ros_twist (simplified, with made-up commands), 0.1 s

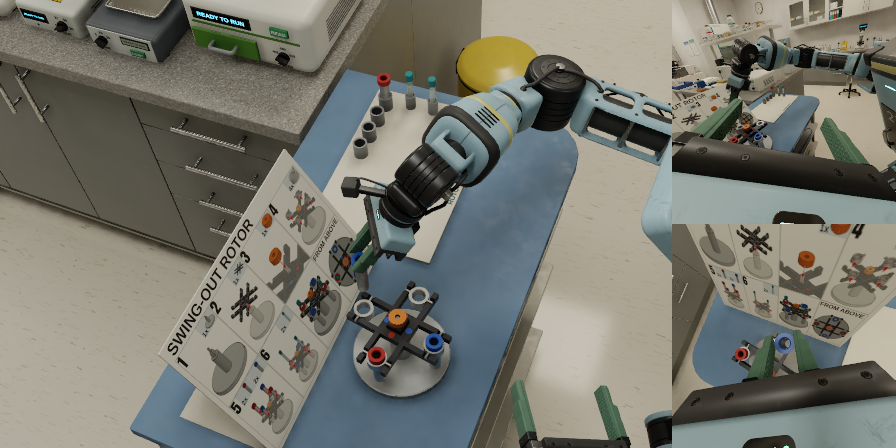R 677 -191 1129, 55 6 -84, 10 -100 0, 27. L 425 116 1226, 6 -100 -7, -93 -3 -37, 110. Base. Camera 616 591 2296, 7 -59 -81, -99 4 -11

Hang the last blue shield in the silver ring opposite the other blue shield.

right_twist: {linear: {x: 0.008, y: 0.063, z: -0.047}, angular: {x: -0.01, y: 0.01, z: 0.11}}
right_gripper: {position: 0.019}
left_twist: {linear: {x: 0.000, y: 0.000, z: 0.000}, angular: {x: 0.00, y: 0.00, z: 0.00}}
left_gripper: {position: 0.110}
cmd_vel: {linear: {x: 0.000, y: 0.000}, angular: {z: 0.00}}
